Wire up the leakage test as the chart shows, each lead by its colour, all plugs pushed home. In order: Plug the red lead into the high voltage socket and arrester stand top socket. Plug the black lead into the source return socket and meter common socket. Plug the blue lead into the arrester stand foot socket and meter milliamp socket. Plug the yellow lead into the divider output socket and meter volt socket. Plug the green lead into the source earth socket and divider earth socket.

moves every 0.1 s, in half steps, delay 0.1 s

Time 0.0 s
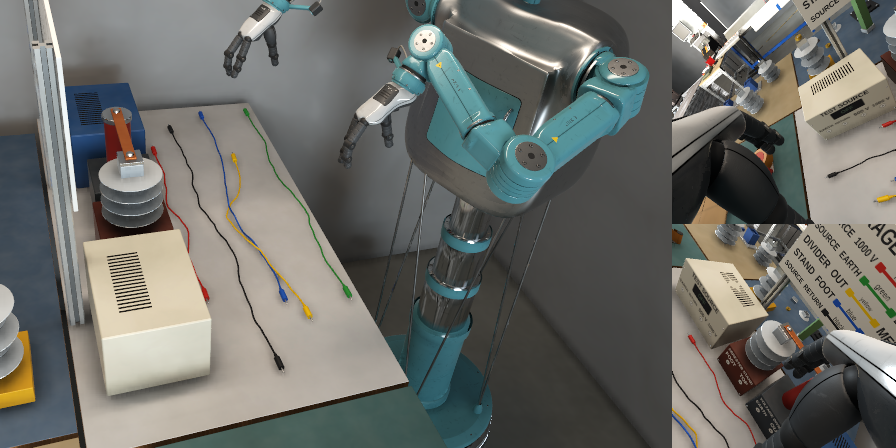C537 R473687627500600500425500434096t515488623i521606624m504606625e527586676 L534683543500600500575500566096t515512623i521394624m504394625e595661507

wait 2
L498500498502502500500e504510499
L499502496502506502500e508524501
L498502489501510504500e514538500
L499504482501514506500e522552502
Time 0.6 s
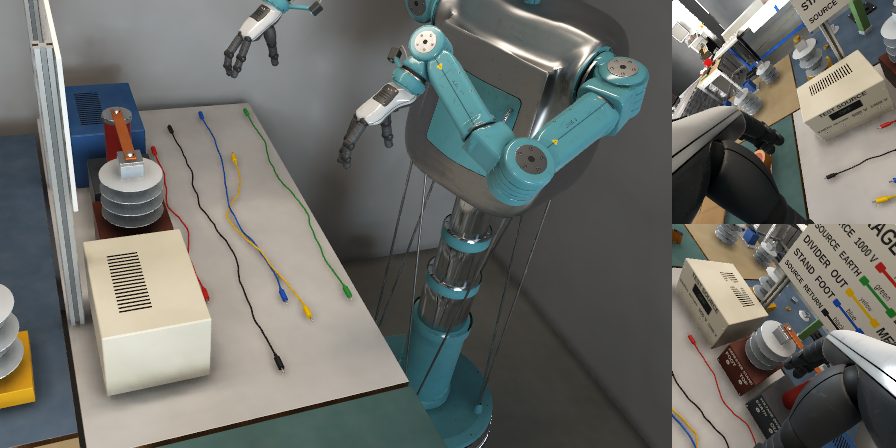C537 R473687627500600500425500434096t515488623i521606624m504606625e527586676 L534682543500600501576500565096t515512623i521394624m504394625e596664507

L501506472501514508500e530564505
L505510456498514510500e537574510
L512516441494510509500e546582514
L523524423491506507500e555586520
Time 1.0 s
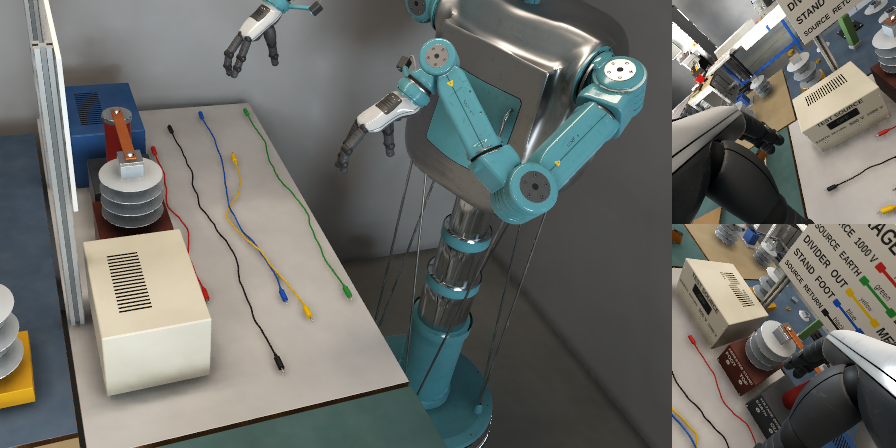C537 R473687627500600500425500434096t515488623i521606624m504606625e527586676 L534684537494600502582504557096t515512623i521394624m504394625e602676508

L536534407485502504500e563584525
L555544394480496499500e572582529
L575552385475490492500e577578534
L591556382472488485500e581570538
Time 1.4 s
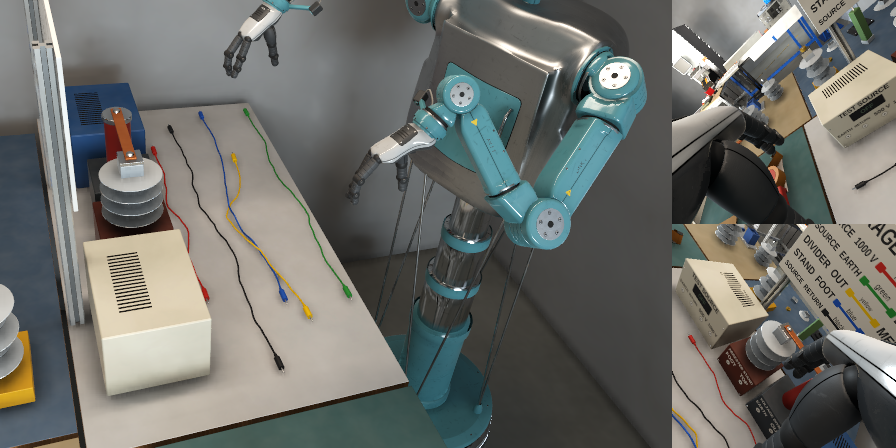C537 R473687627500600500425500434096t515488623i521606624m504606625e527586676 L540689521491599495584511554096t515512623i521394624m504394625e615694513

L609558387472486477500e580560540
L619556397473486471500e578548540
L625552412473486467500e575540537
L620542427476486465500e567530534
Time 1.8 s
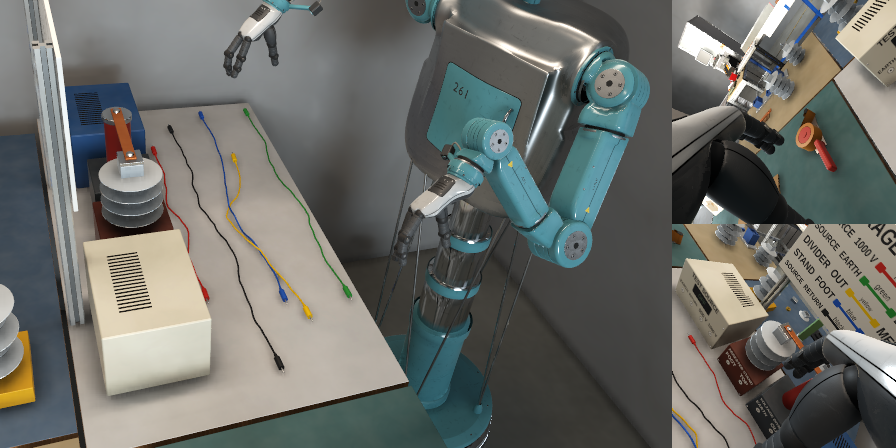C537 R473687627500600500425500434096t515488623i521606624m504606625e527586676 L564702493507596474580511560096t515512623i521394624m504394625e632707521

L607532443481488468500e556520530
L588522458486490473500e543514524
L563514474489494480500e530510515
L535506488494496489500e517504509
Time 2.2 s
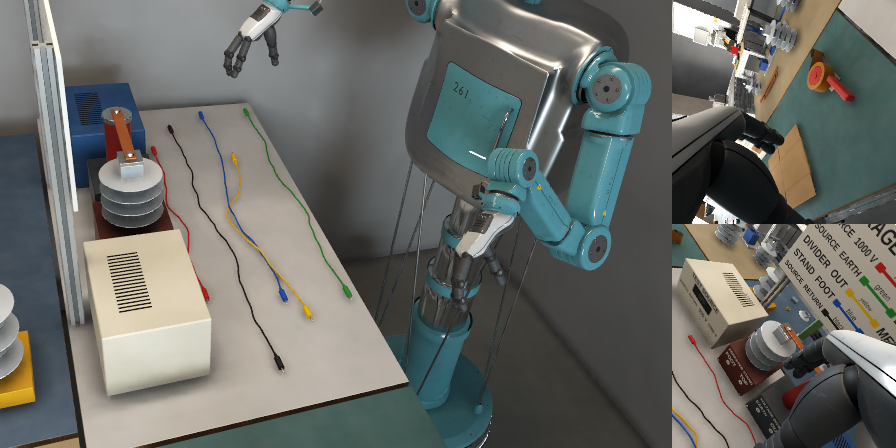C537 R473687627500600500425500434096t515488623i521606624m504606625e527586676 L588709480530588462576502565096t515512623i521394624m504394625e645712527

L513502494497498495500e506500503
hold
hold
hold
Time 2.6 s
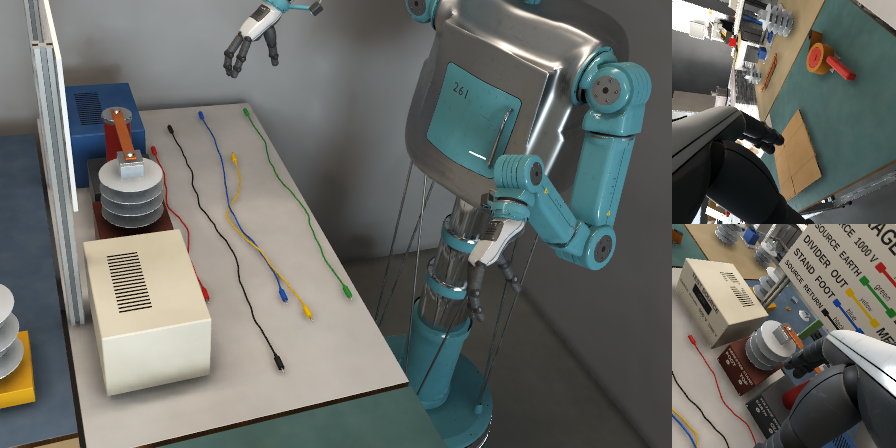C537 R473687627500600500425500434096t515488623i521606624m504606625e527586676 L593710478535585460575500566096t515512623i521394624m504394625e648713528

hold
R500502500
R500504500500498500500
R500510500502496502500
R500514500504494503500
R500518500503492505500
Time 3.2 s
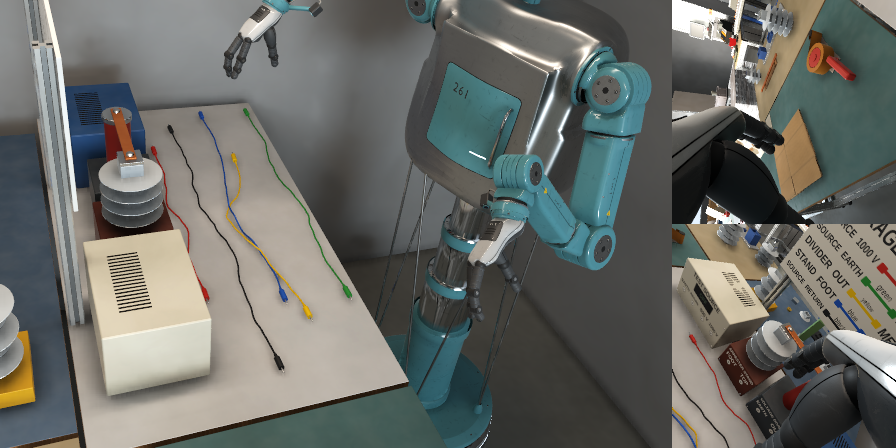C537 R473688627499600500426500433096t515488623i521606624m504606625e526587677 L593710478535585460575500566096t515512623i521394624m504394625e647713528

R500522498503490507500
R501526496503488507500
R499530494503486509500
R497532491504484511500e476558543
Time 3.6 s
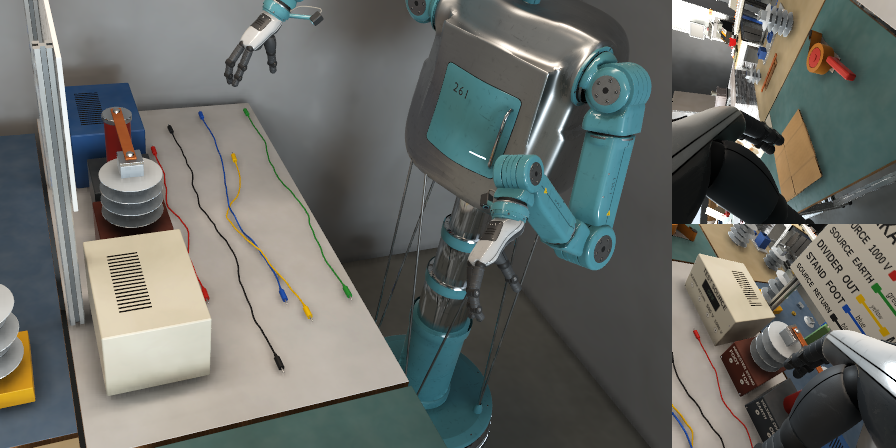C537 R473692627496600502430499429096t515488623i521606624m504606625e523594683 L593710478535585460575500566096t515512623i521394624m504394625e647713528

R498534487504484513500e476566543
R497534483504484515500e477572541
R495532479503484517500e479582541
R494530475503484519500e481590537
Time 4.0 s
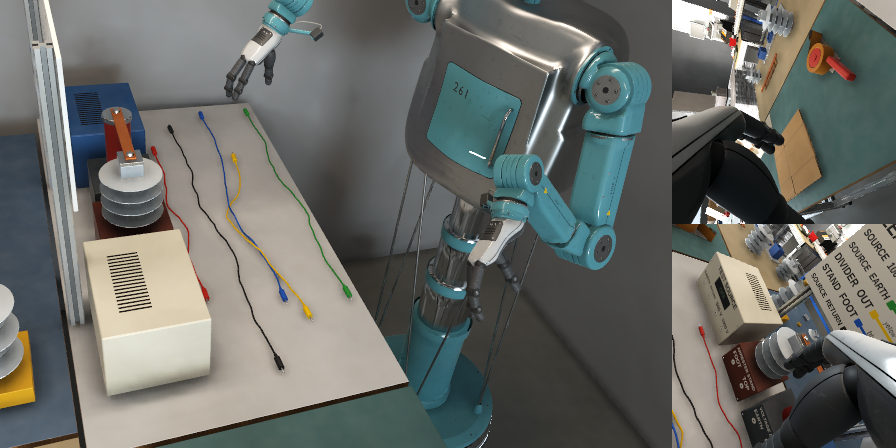C537 R472700625486599504440495420096t515488623i521606624m504606625e518607692 L593710478535585460575500566096t515512623i521394624m504394625e648713529

R495528471503484521500e484596534
R494526466502486523500e485606528
R492522462502488525500e487612518
R490518462502492525500e492616513
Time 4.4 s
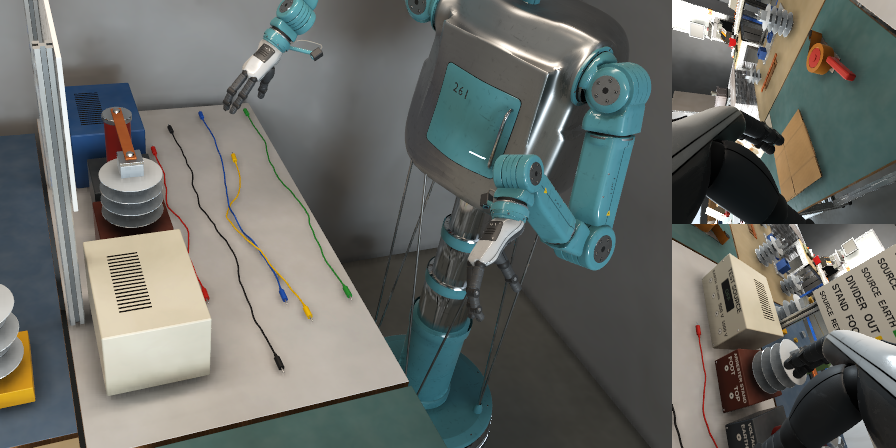C537 R470706619471596504451489414096t515488623i521606624m504606625e514627699 L593710478535585460575500566096t515512623i521394624m504394625e647713528

R491512460502494527500e498620502
R491506460502498527500e503622494
R492502462502502525500e507622483
R492500466502506523500e513620474
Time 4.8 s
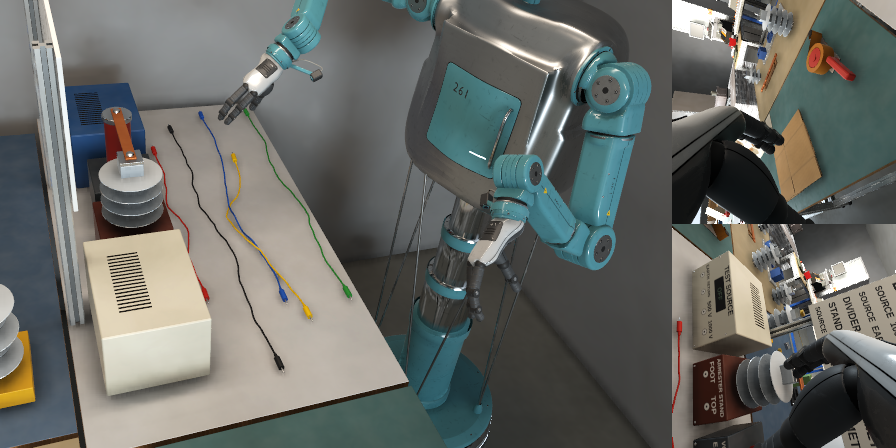C537 R468708610454589504458482411096t515488623i521606624m504606625e514652700 L593710478535585460575500566096t515512623i521394624m504394625e647713528

R493496468503508521500e518618465
R497494473503512519500e524612455
R500494478504514515500e527606448
R503494482504516511500e531600440
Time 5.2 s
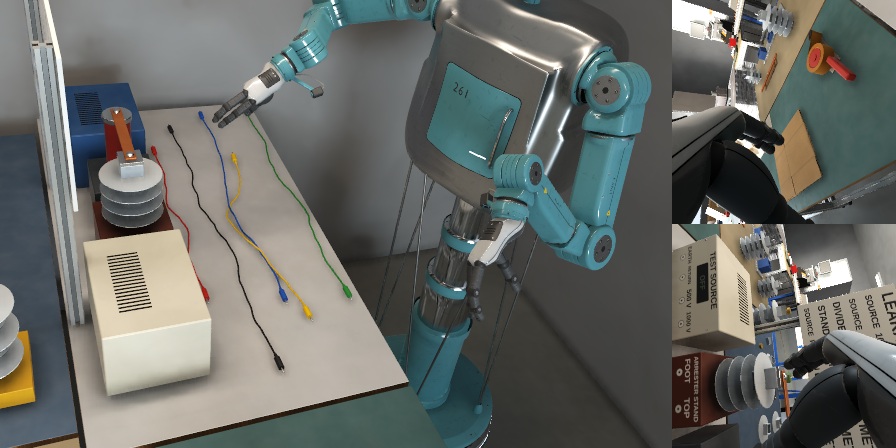C537 R466707604442581509455477414096t515488623i521606624m504606625e517677693 L593710478535585460575500566096t515512623i521394624m504394625e647713528

R508496487505518507500e534592435
R512498490506520503500e536582431
R515500493506520501500e539572428
R519502495507518497500e541564426
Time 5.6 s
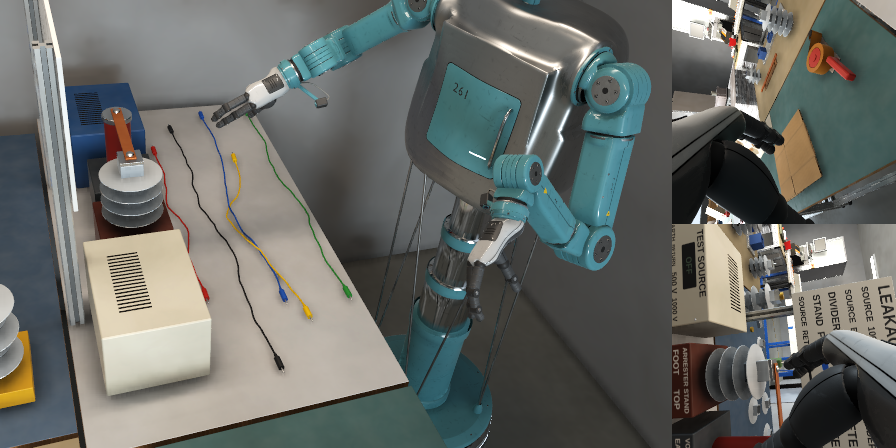C537 R467706601439577519446477419096t515488623i521606624m504606625e524696679 L593710478535585460575500566096t515512623i521394624m504394625e647713528

R523504498507516493500e541554428
R527506498508516489500e538544429
R529506499506516487500e538536431
R529508497504514487500e537530437
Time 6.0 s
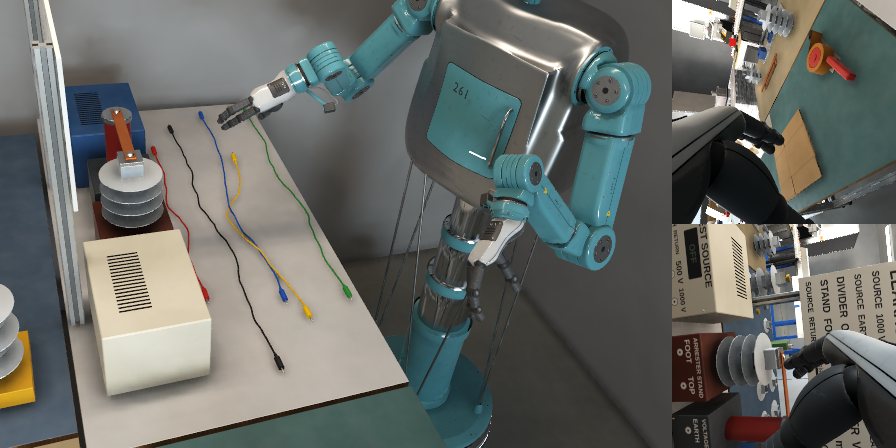C537 R472707601446579530435484426096t515488623i521606624m504606625e533708664 L593710478535585460575500566096t515512623i521394624m504394625e647713528

R529508497504510487500e534524443
R529508497504508487500e529518448
R527506498504508489500e526514456
R523506498504506490500e523510463
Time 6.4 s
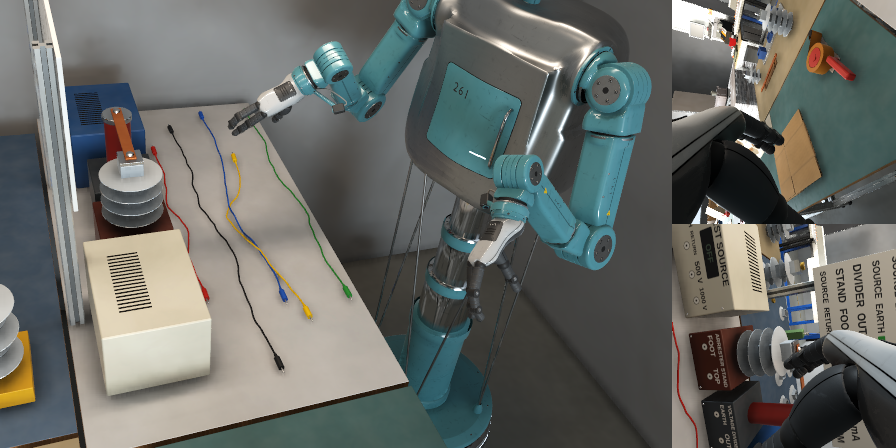C537 R479709601457583536428493431096t515488623i521606624m504606625e540713652 L593710478535585460575500566096t515512623i521394624m504394625e647713528

R519504497504504490500e517506470
R514502498501504492500e512504478
R508502499e509502485
hold
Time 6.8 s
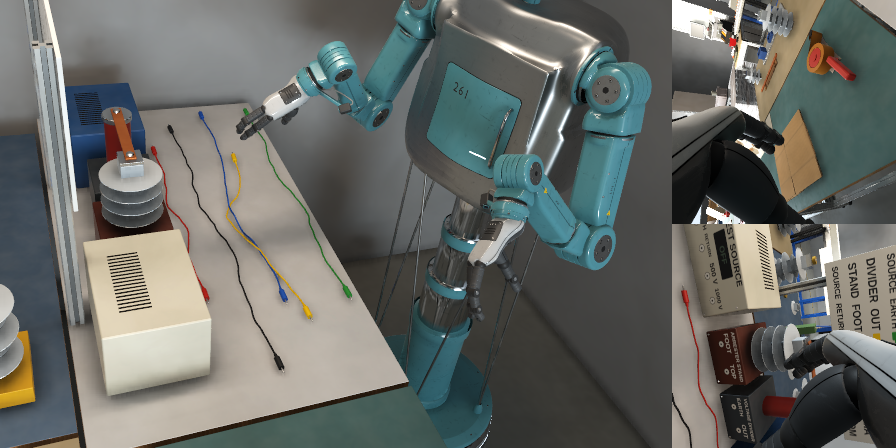C537 R483710601463584539426499433096t515488623i521606624m504606625e544715646 L593710478535585460575500566096t515512623i521394624m504394625e647713528

hold
B500499499
B502493496
B504483489
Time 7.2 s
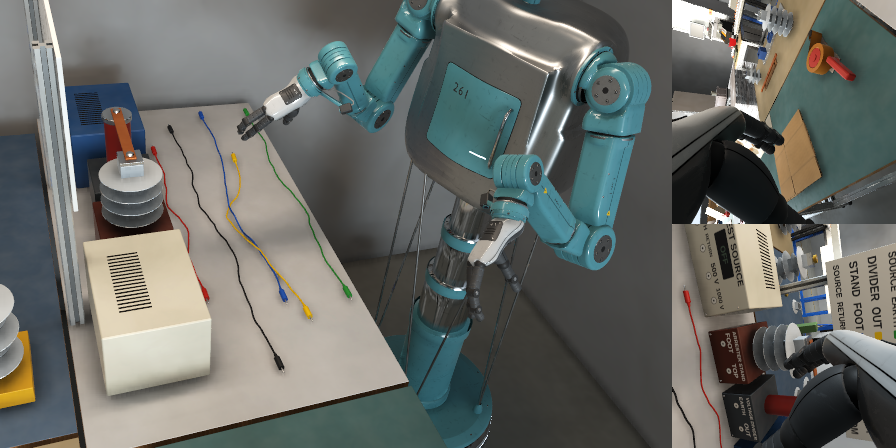C537 R483710601465585540425500434096t515488623i521606624m504606625e544715645 L593710478535585460575500566096t515512623i521394624m504394625e647713528

B506471482
B508460475
B511451469
B512445465
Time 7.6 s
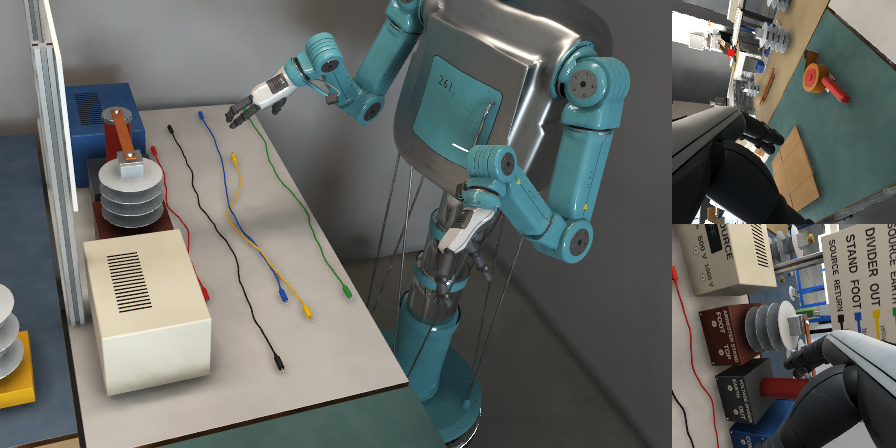C537 R474710614467585541422500438096t515488623i521606624m504606625e537715656 L577710486533585459578500562096t515512623i521394624m504394625e634713534

B512441462
B512438460
R502500502 B513437460
B512439461
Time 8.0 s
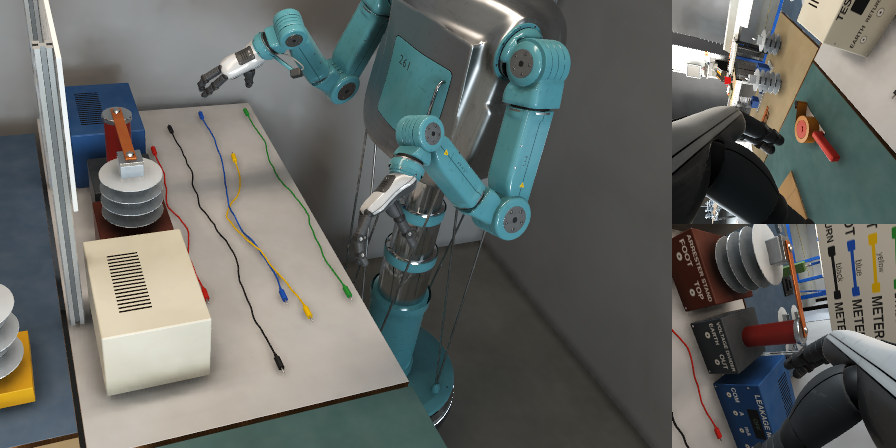C537 R455710647472585545415500447096t515488623i521606624m504606625e522715680 L542710507528585455585500553096t515512623i521394624m504394625e604713548

L500500500 B511444464
B510450468
B509458473
B507467479
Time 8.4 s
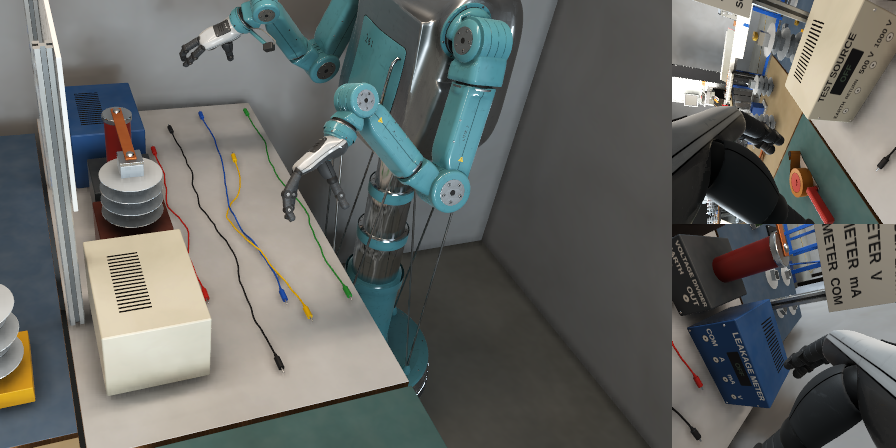C537 R440710681477585547410500457096t515488623i521606624m504606625e511715706 L511710533523585452590500543096t515512623i521394624m504394625e577713566

B505478486
B503490493
hold
hold
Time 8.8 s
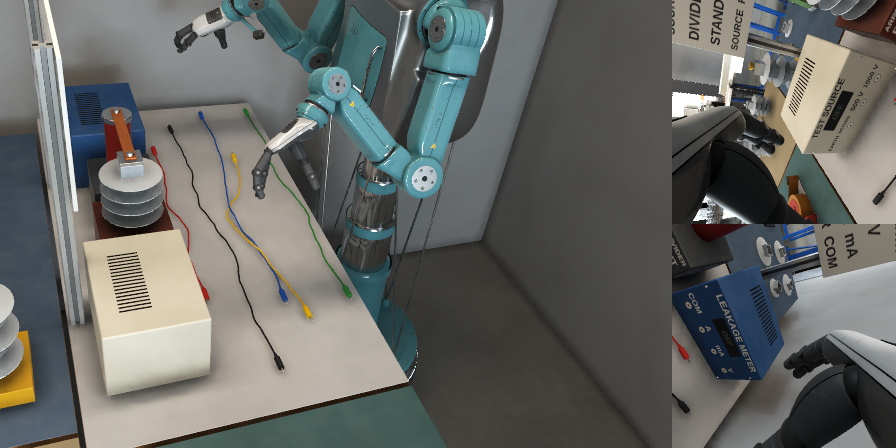C537 R434710696479585548408500461096t515488623i521606624m504606625e507715717 L498710544521585451592500539096t515512623i521394624m504394625e567713574

hold
hold
hold
hold
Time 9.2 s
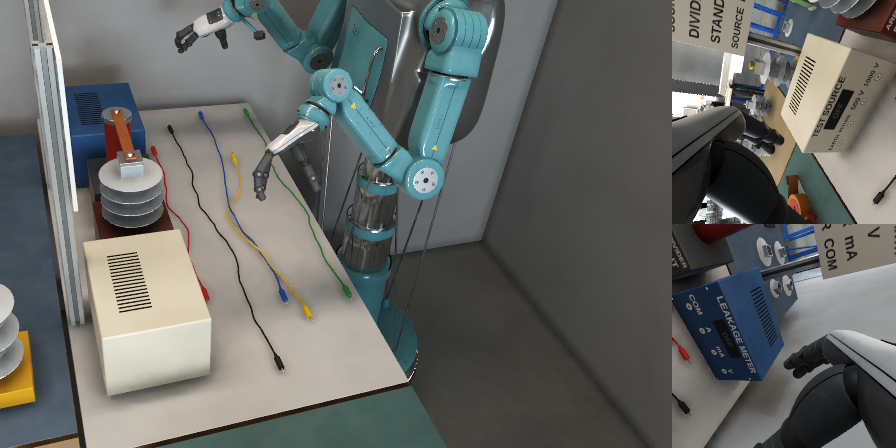C537 R435710694479585549408500461096t515488623i521606624m504606625e507715717 L499710543520585451592500539096t515512623i521394624m504394625e567713574

hold
E504499
E524496
E555491
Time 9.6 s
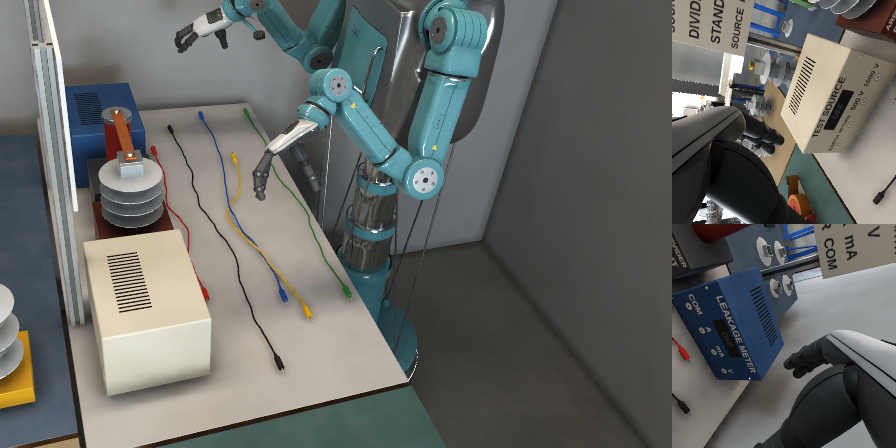C537 R435710694479585549408500461096t515488623i521606624m504606625e507715717 L499710543520585451592500539096t515512623i521394624m504394625e567713574

E585486
E601483
E596484
E572488
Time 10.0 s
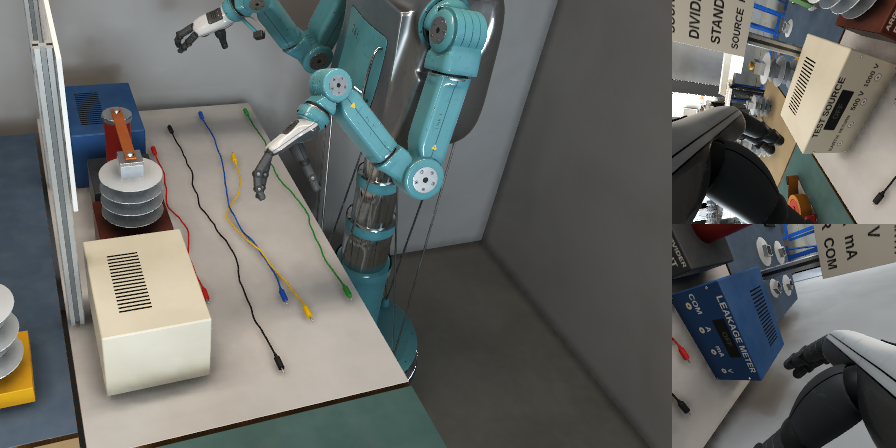C537 R435710695479585549408500461096t515488623i521606624m504606625e507715717 L499710543520585451592500539096t515512623i521394624m504394625e567713574

hold
hold
hold
hold
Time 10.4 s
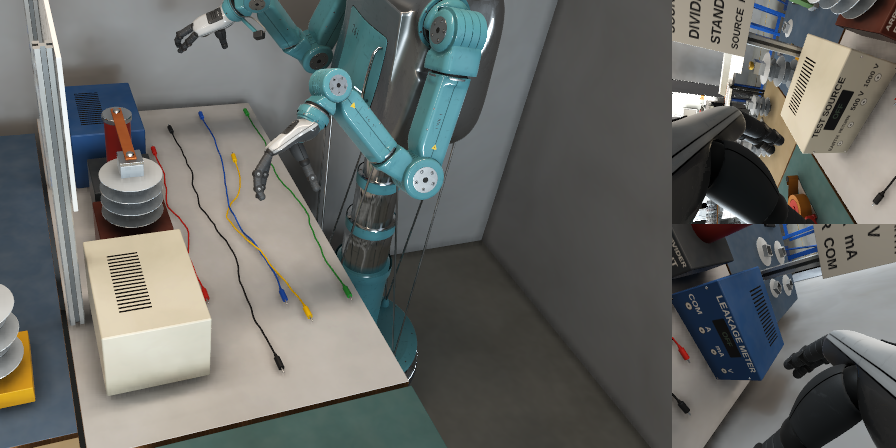C537 R435710695479585549408500461096t515488623i521606624m504606625e507715717 L499710543520585451592500539096t515512623i521394624m504394625e567713574

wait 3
R500502500 L500502500
R500512500e502512496 L500512500e498512504
R500524500e502526494 L500524500e498526506
R500536500e500538494 L500536500e496538505
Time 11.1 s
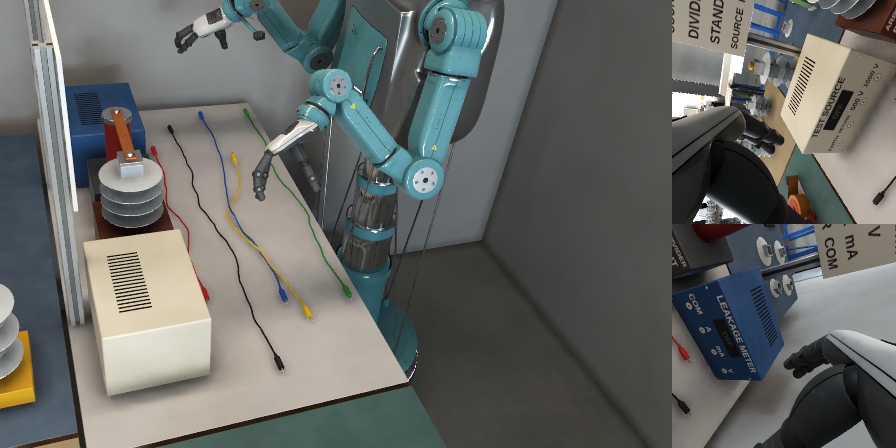C537 R435711695479585549408499461096t515488623i521606624m504606625e507716717 L499711543520585451592500539096t515512623i521394624m504394625e567714574

R498544499e502544496 L500544500e498544506
R500552500e505548498 L500552500e501548507
R500554500e508548497 L500554500e503548508
R500550500e503546497 L500550500e500546504
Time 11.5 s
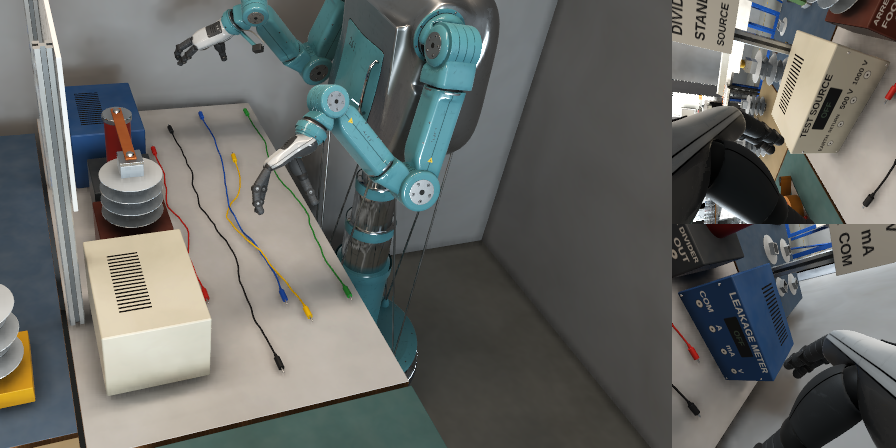C537 R435720694479585549408500461096t515488623i521606624m504606625e508725716 L499720543520585451592500539096t515512623i521394624m504394625e567723575

R500544500e499544497 L500544500e497546503
R500542500e497544497 L500542500e495546502
R500544500e498546495 L500544500e496546500
R500544500e498546495 L500544500e496546500
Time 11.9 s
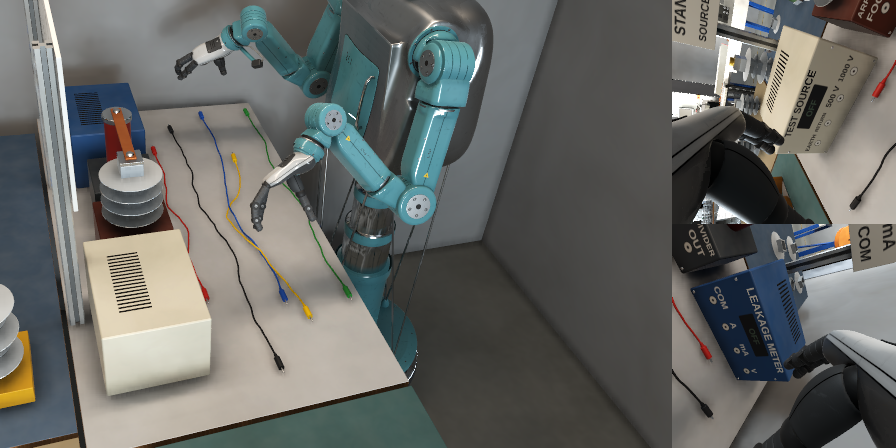C537 R435730694479585549408500461096t515488623i521606624m504606625e509735716 L499730543520585451592500539096t515512623i521394624m504394625e567733576

R500544500e498546495 L500544500e496546500
R500544500e498546495 L500544500e495546502
R500546500501500498500e500546496 L500546500e497546503
R500544500e498544495 L500544500e495546502
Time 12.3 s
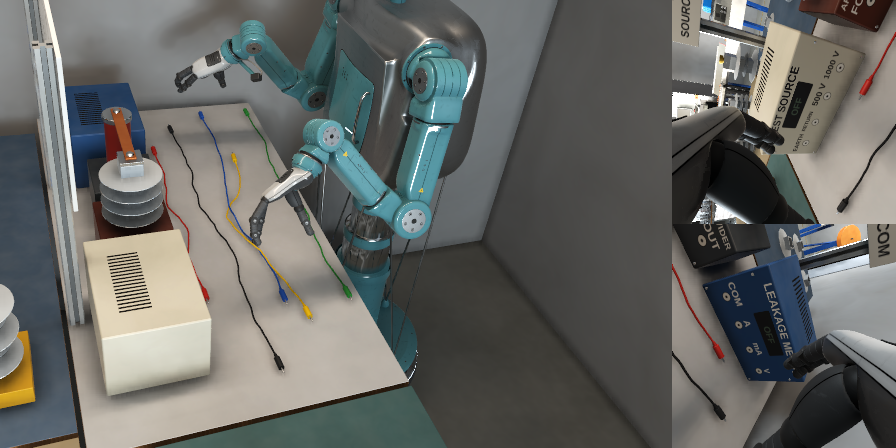C537 R435740694479585549408499461096t515488623i521606624m504606625e508745715 L499740543520585451592500539096t515512623i521394624m504394625e567743577

R500542500e497546497 L500542500e495546502
R500542500e499546497 L500542500e495546502
R500542500e500546496 L500542500e495546502
R500540500e500546494 L500540500e493546501
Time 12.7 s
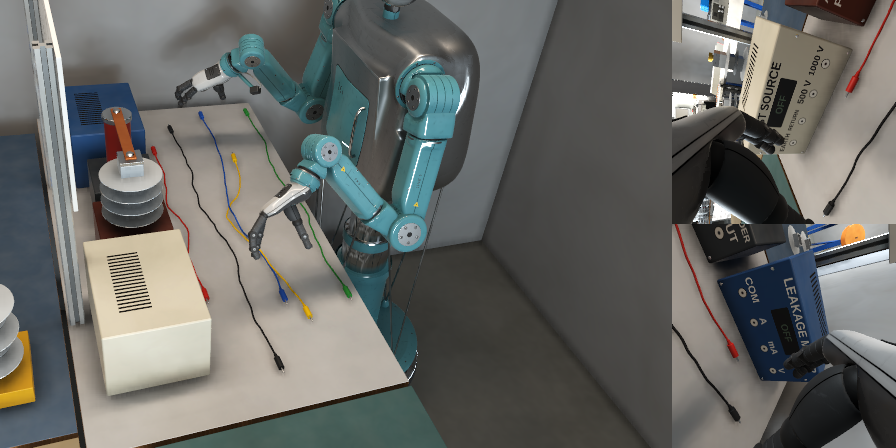C537 R435749694480585549408500461096t515488623i521606624m504606625e508754714 L499749543520585451592500539096t515512623i521394624m504394625e566753577

R500534500e495544491 L500534500e489544500
R500524500499500502500e491538492 L500524500e485538500
Re496522494 L500512500e488522502
Le497506503
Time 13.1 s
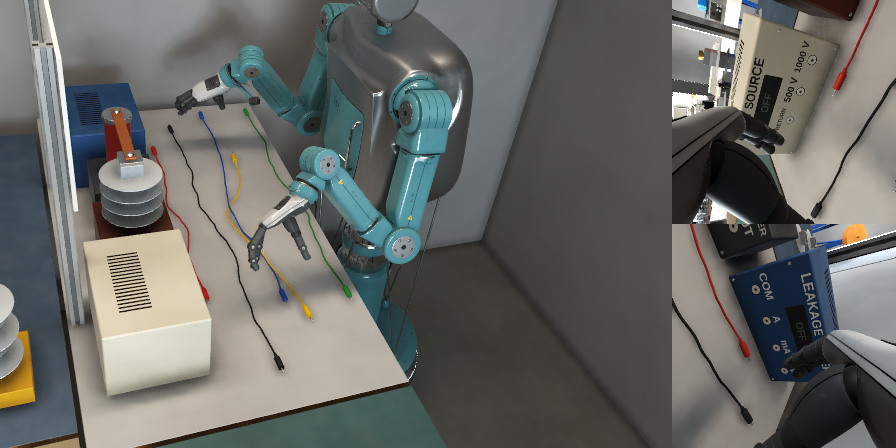C537 R435756694479585549408500461096t515488623i521606624m504606625e507764713 L499756543520585451592500539096t515512623i521394624m504394625e564762577

hold
hold
hold
hold
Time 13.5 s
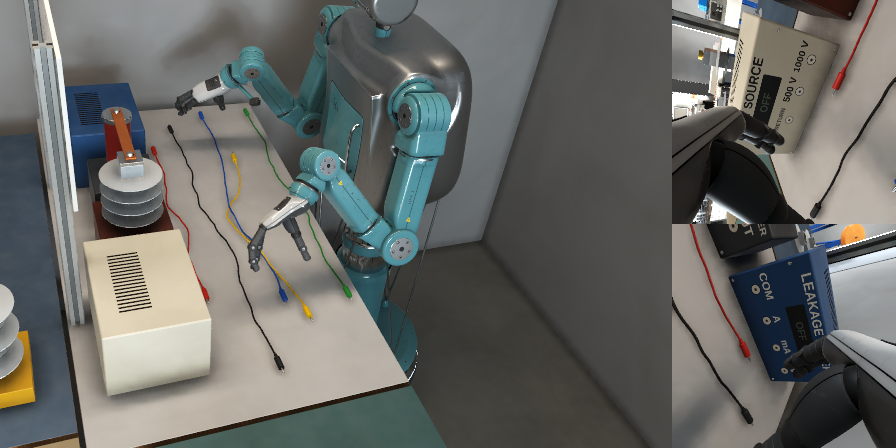C537 R435756695479585549408499461096t515488623i521606624m504606625e507764712 L499756543520585451592501539096t515512623i521394624m504394625e564763578

Lm500502500
Li498500500m500519499
Li496500500m500544485
Li495500500m501555462
Lm502542456
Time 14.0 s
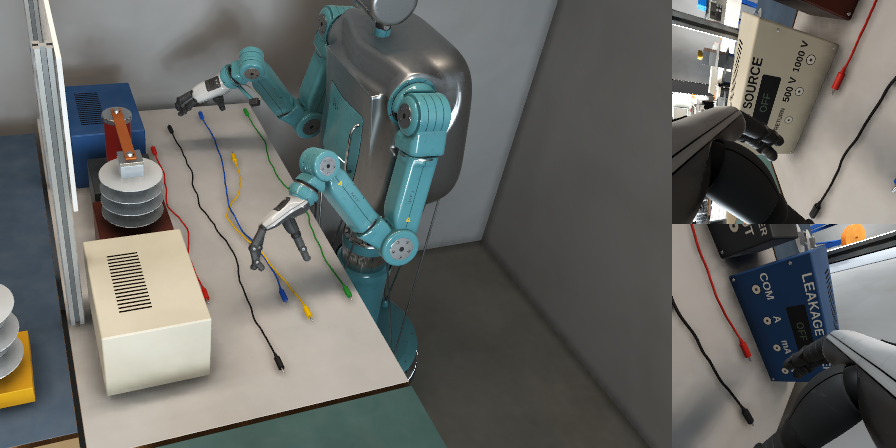C537 R435757694479585549408499461096t515488623i521606624m504606625e507764712 L499757543520585451592500539092t515512623i519394624m504415623e564763578

Li498500500m502519468
Lm501505486
Lm500501493
Lm500500495
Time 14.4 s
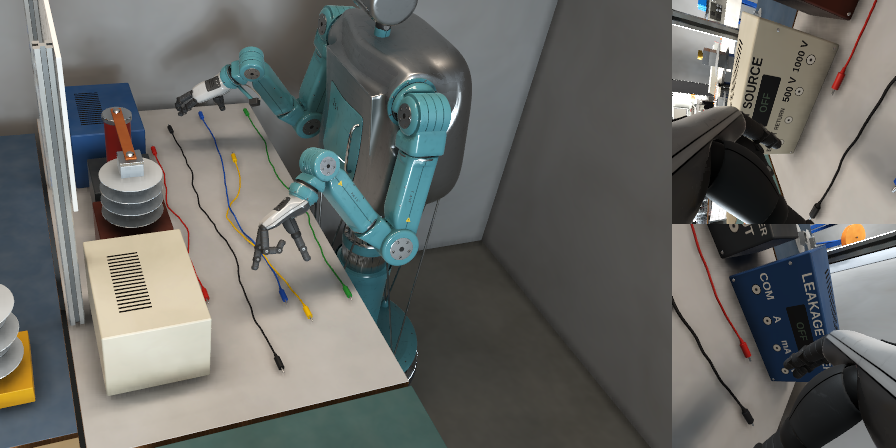C537 R435757694479585549408499461096t515488623i521606624m504606625e507764712 L499757543520585451592500539071t515512623i516395624m506456579e564763578

Rm500498500 Lm500500497
Ri498500500m500481499
Ri496500500m500456485
Ri495500500m501445462
